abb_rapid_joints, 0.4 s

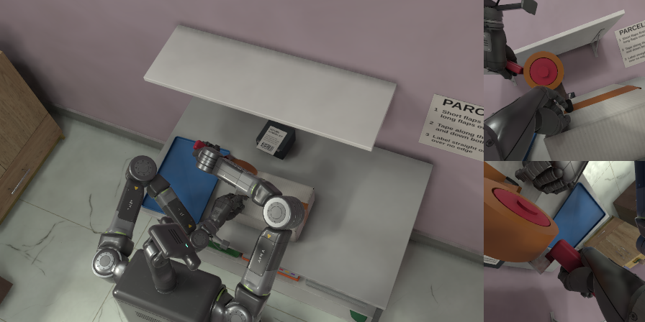R joints 133 11 -106 91 -87 50 96, 579 87 283, 93 16 -33, -36 47 -80, 0, tips 26 64 109, 22 47 81, 9 32 75, -8 26 74, -19 28 73. L joints 104 12 -119 132 1 -101 135, 449 -45 119, 61 -36 -70, -77 -6 -63, 3, tips 16 -46 123, 21 -76 125, 4 -50 125, -13 -59 122, -28 -61 110. Torso joints 182. Base. Camera -232 -532 1856, 42 28 -86, 37 -92 -11
T_ROB_R: MoveAbsJ [133.1,10.6,-105.7,90.5,-86.7,49.9,96.0], vmax, fine, tool0;
T_ROB_R: g_MoveTo 0.0;
T_ROB_R: Set_thumb [26.3,63.6,109.0];
T_ROB_R: Set_index [21.8,46.7,80.9];
T_ROB_R: Set_middle [9.4,31.8,75.0];
T_ROB_R: Set_ring [-8.2,26.4,73.9];
T_ROB_R: Set_little [-18.6,28.5,72.8];
T_ROB_L: MoveAbsJ [104.3,12.4,-118.5,132.2,0.9,-101.1,135.4], vmax, fine, tool0;
T_ROB_L: g_MoveTo 2.7;
T_ROB_L: Set_thumb [15.9,-45.6,122.6];
T_ROB_L: Set_index [20.8,-76.2,125.3];
T_ROB_L: Set_middle [4.0,-50.4,124.6];
T_ROB_L: Set_ring [-12.6,-59.0,121.8];
T_ROB_L: Set_little [-27.8,-61.5,109.6];
Set_torso [181.6];
Set_base [0.0,0.0,0.0];

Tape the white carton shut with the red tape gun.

T_ROB_R: MoveAbsJ [131.8,2.3,-105.4,83.1,-86.4,52.0,96.0], vmax, fine, tool0;
T_ROB_R: Set_thumb [29.0,82.2,93.2];
T_ROB_R: Set_index [21.0,42.2,76.6];
T_ROB_R: Set_middle [10.6,32.0,66.5];
T_ROB_R: Set_ring [-8.2,27.0,72.3];
T_ROB_R: Set_little [-16.0,27.8,68.5];
T_ROB_L: MoveAbsJ [104.0,12.5,-118.8,131.9,0.7,-100.6,135.6], vmax, fine, tool0;
T_ROB_L: g_MoveTo 0.0;
T_ROB_L: Set_thumb [15.8,-47.5,122.2];
T_ROB_L: Set_index [20.8,-76.8,125.3];
T_ROB_L: Set_middle [4.0,-47.4,124.6];
T_ROB_L: Set_ring [-12.5,-59.7,121.7];
T_ROB_L: Set_little [-27.7,-61.5,109.6];
